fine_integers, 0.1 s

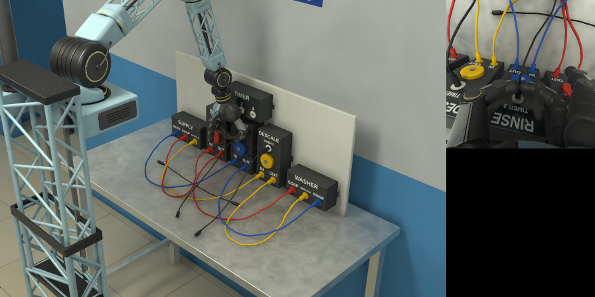R 699 -16 201, 19 -12 -97, -8 99 -14, 0, tips 0 -14 160, 30 95 176, 0 8 162, -30 94 176. Camera -898 -1564 1382, 62 62 -48, 71 -71 0
69912,-1552,20093,-1423,29489,-1956,0,0,-1409,16018,3034,9508,17596,0,787,16236,-3034,9404,17614

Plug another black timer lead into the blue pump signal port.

70220,-1400,20480,-1534,29356,-1947,57,0,1086,14093,3034,9409,17596,0,-2777,13187,-3034,9443,17597
